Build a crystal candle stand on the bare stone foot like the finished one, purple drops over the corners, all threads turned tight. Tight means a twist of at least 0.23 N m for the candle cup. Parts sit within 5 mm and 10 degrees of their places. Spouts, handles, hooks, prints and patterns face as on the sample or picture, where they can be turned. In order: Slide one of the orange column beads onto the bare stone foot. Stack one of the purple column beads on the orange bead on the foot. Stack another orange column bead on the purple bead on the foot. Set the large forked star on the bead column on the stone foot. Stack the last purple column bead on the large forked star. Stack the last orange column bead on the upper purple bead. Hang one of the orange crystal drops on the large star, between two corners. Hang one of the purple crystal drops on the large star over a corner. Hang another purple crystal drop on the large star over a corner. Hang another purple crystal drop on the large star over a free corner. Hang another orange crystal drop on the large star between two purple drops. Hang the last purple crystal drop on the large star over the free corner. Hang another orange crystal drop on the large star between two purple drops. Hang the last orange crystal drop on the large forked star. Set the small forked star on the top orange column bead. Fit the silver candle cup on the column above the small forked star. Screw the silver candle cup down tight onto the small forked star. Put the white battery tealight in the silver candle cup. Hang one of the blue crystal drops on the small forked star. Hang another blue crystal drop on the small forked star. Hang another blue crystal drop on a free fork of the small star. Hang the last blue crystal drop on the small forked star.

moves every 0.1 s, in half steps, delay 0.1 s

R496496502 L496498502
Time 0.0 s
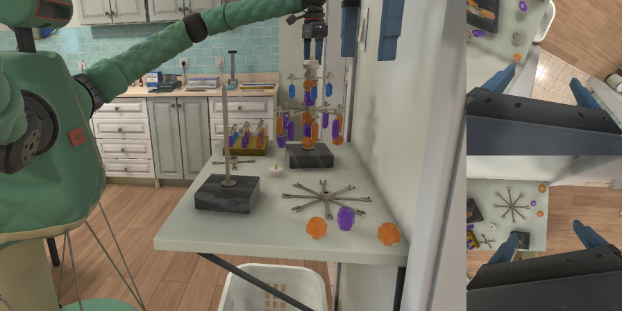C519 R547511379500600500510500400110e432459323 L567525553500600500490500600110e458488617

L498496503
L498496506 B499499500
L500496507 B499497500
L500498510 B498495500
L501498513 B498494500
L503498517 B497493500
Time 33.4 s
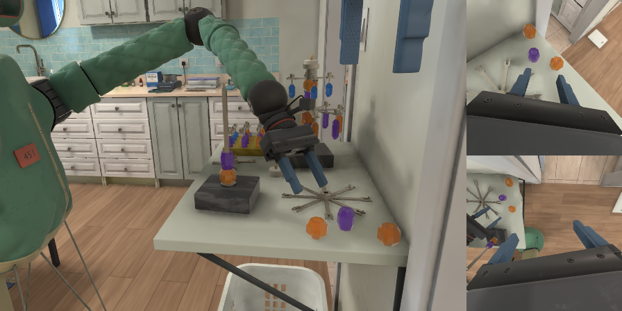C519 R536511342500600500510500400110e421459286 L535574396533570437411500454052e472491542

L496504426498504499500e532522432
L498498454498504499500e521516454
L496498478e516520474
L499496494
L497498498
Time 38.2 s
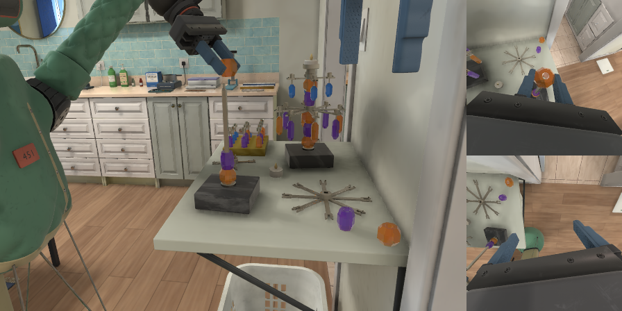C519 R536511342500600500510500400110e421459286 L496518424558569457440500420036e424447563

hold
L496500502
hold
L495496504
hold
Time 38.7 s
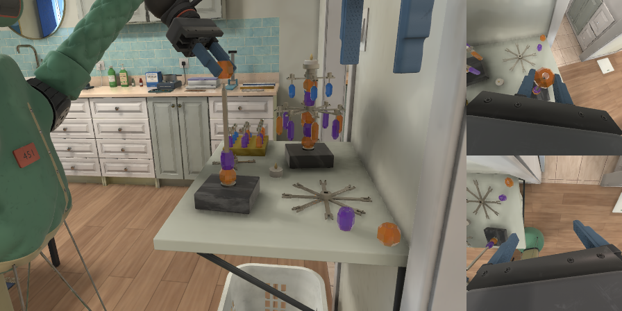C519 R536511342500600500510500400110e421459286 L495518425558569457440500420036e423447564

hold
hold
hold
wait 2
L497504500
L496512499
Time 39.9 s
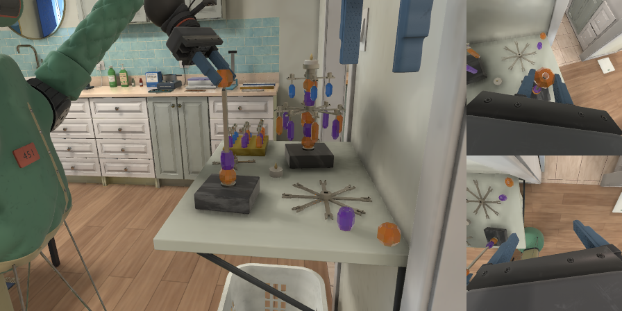C519 R536511342500600500510500400110e421459286 L495523424558569457440500420036e426448563

L496536502e524512490
L498552503e537520490
L499568502e547528489
L499580502e554538487
L498584503e557544489
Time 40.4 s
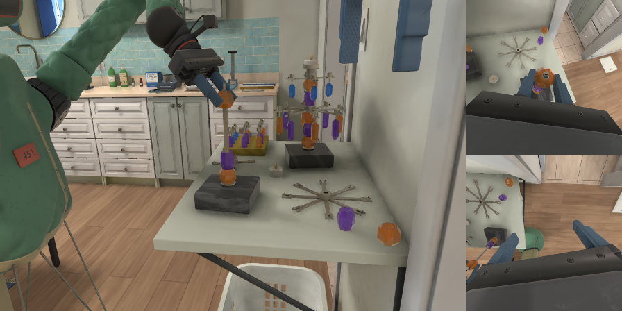C519 R536511342500600500510500400110e421459286 L495535424558569457440500420036e431451561

L496578502e556546491
L496570502e555546492
L497552500e543540491
L497532500e531528495
L496520502e522520496
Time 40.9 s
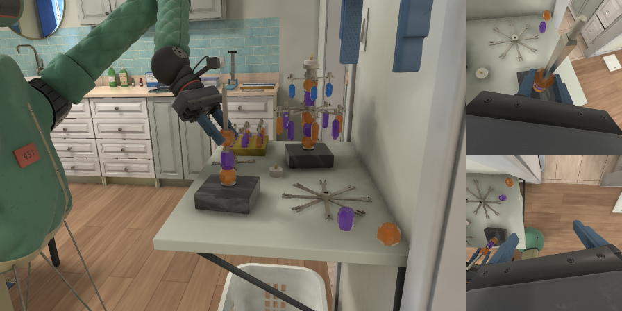C519 R536511342500600500510500400110e421459286 L495555424558569457440500420036e443461560

L496508502500500500514e515514496
Le512510497
L499500502
L499500502
hold
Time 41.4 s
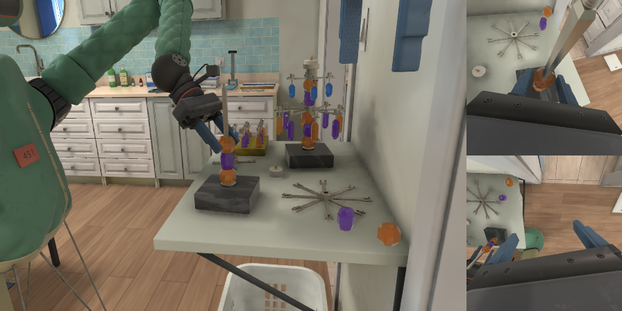C519 R536511342500600500510500400110e421459286 L495558424558569457440500420050e445463560

hold
hold
L490490507
L481478513e484488508
L467460526499500502500e459474520
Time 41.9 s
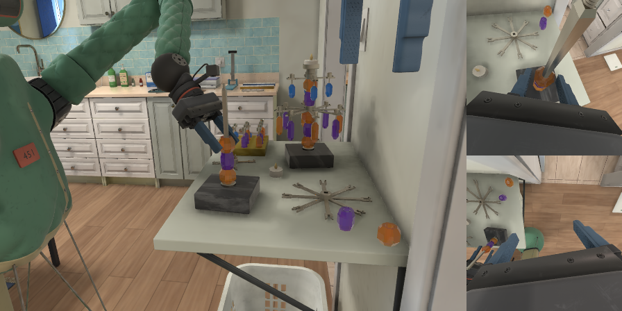C519 R536511342500600500510500400110e421459286 L494556426558570457440500420050e443462561

L454444536500500503500
L449440547
L453450552503500502497e433476545
L472480556502500504500e451494544
L492512559504500505500e474516543
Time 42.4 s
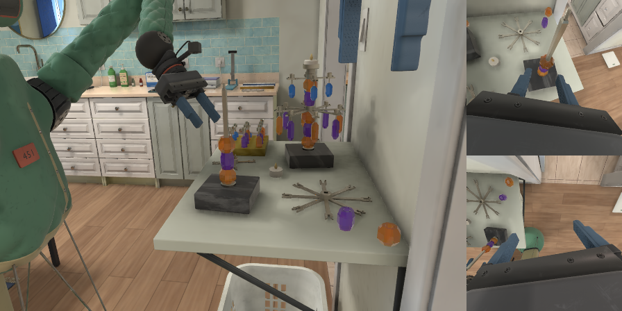C519 R535511342500600500510500400110e421459286 L483545437556571458440500420047e425455572

L513544564504500505500e499542546
L531562567504500505500e511552543
L555560557504500505500e526548526
L578552539504500505500e538536502
L594542516505500503500e553526477
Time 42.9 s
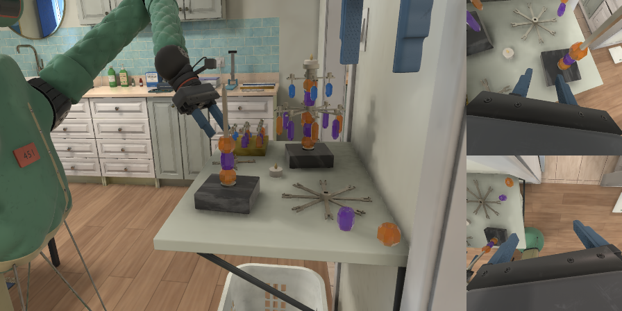C519 R536511342500600500510500400110e421459286 L494558451552575460440499420047e427465581

L598540497505498503497e569536468
L597536481504498505500e576538459
L599536472504500505500e580532444
L597532464503500502500e577522430
L593530456503500502500e578522423
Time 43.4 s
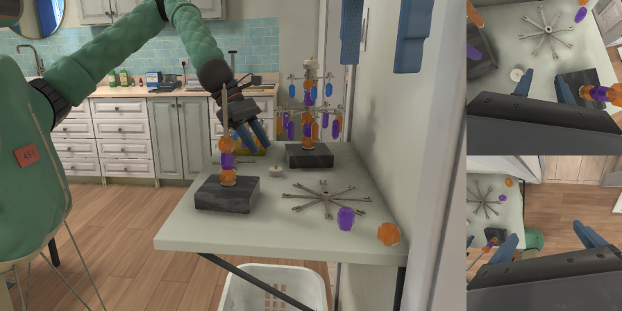C519 R536511342500600500510500400110e421459286 L520569446549579463440500420044e444471569

L587526447502500504500e575524419
L585522440502500504500e575528416
L582522433503500502497e573532415
L574518435502500501497e568534416
L561514443
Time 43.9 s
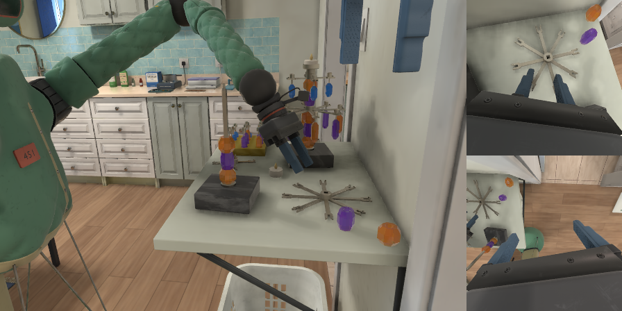C519 R536511342500600500510500400110e421459286 L542576430546582465440500420041e460476550

L547510455500498500500
L527506473
L511498488
L502496497
hold
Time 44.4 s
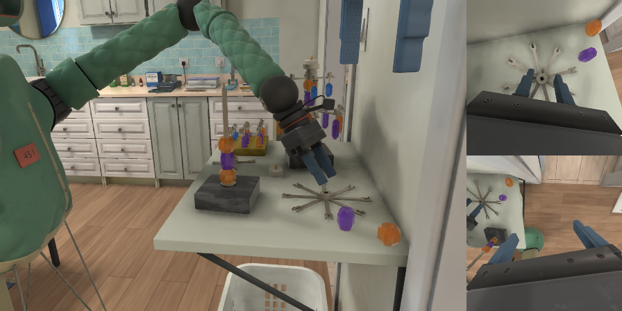C519 R536511342500600500510500400110e421458286 L549578423546582465440500420041e466479542

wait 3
L497496500
hold
hold
L499510502500502500500
L499522502
L499536502
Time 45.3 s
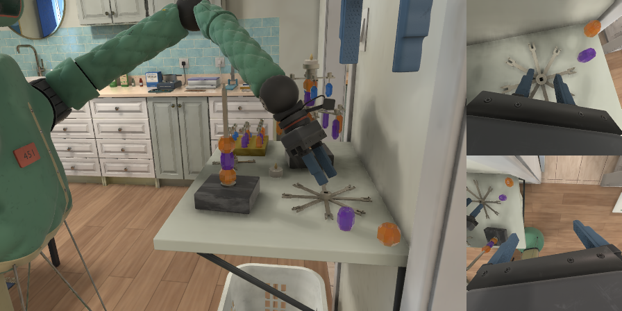C519 R536511342500600500510500400110e421458286 L549578423546582465440500420041e466480542

L499538502e520524480
L498530503502500501500e517522483
L496514502
hold
hold
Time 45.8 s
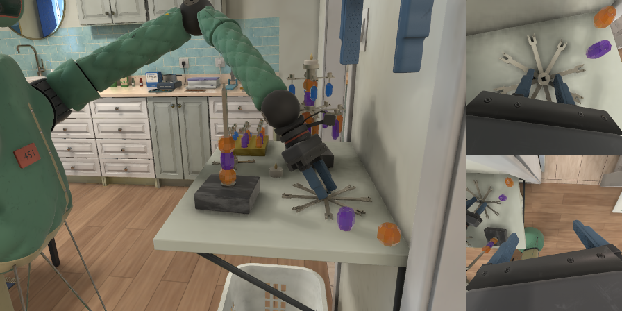C519 R536511342500600500510500400110e421459286 L550587423545582466440500420041e468483540

hold
L499498502500500500476
hold
L497498500
hold
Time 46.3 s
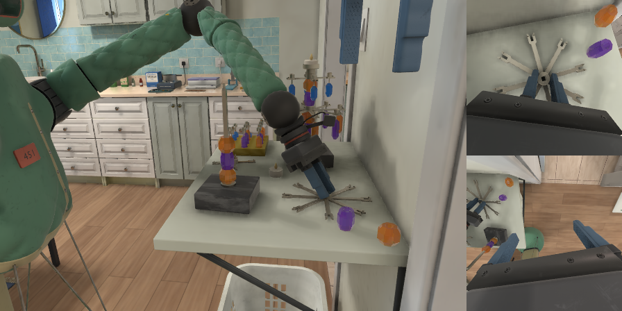C519 R536511342500600500510500400110e421459286 L550587423545582466440500420024e469483540

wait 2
L497486500
L496470502
L494440505
L487416511500502497500e481478516
L478398516e471468523
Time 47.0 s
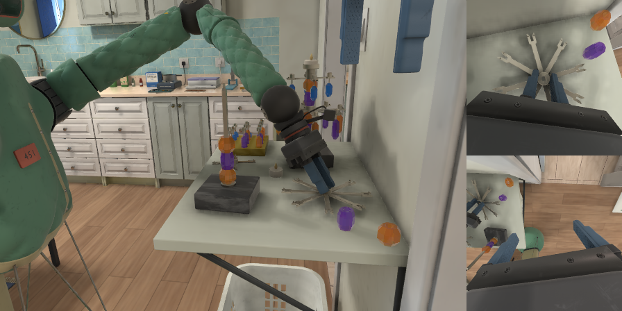C519 R536511342500600500510500400110e421459286 L549580423545582466439500420024e465479543

L470394521500502500500e468468531
L464394526e464472536
L462392529500502500500e461474541
L461398531500504500500e461478541
L461392531e461478541
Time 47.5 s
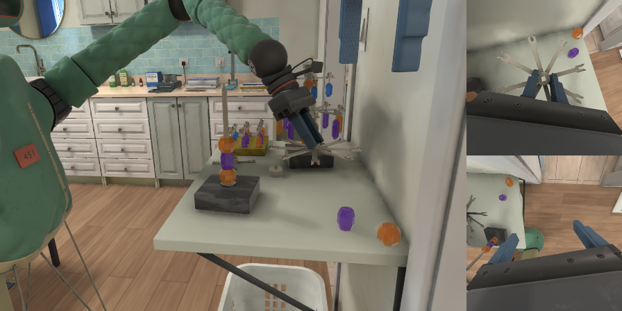C519 R536511342500600500510500400110e421459286 L542557428545582465438501421024e456470551

L459396530e463482538
L459394530500502500500e463482538
L457398529500504500500e464484533
L455394525e463484530
L444414509500504500500e468482517
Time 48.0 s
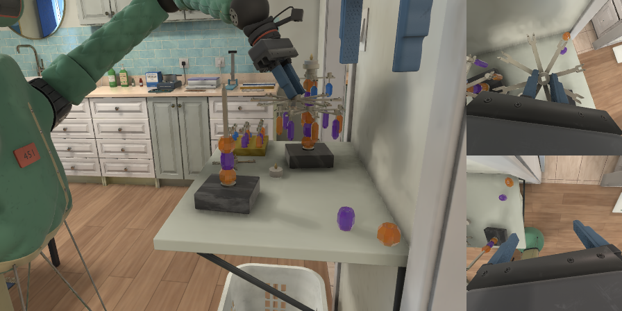C519 R536511342500600500510500400110e421459286 L531528436544582464436501423024e440461564

L431428490
L420456465500502500500
L411480449500502500500
L406498450e490472473
L405504461499502502500e485472480
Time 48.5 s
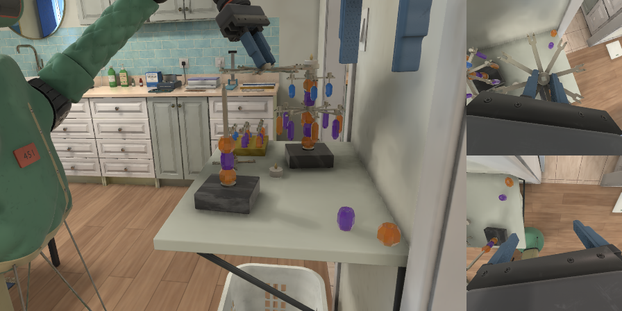C519 R536511342500600500510500400110e421459286 L512516429543582463434501425024e432453562

L415506478499502502500e485480490
L434506492e491490496
L461504499500502500500
L480502500
L492498501
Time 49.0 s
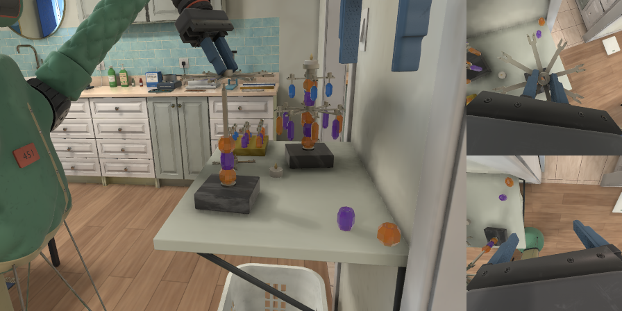C519 R536511342500600500510500400110e421459287 L496518425542583462433500426024e428449561

hold
hold
hold
hold
hold
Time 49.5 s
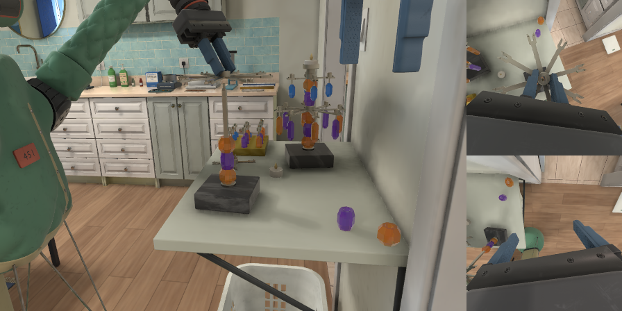C519 R536511342500600500510500400110e421459286 L495518425542583462433500426024e428448561

hold
L496504502498500499500
L496510502
L496514502
L496516502
L496516502
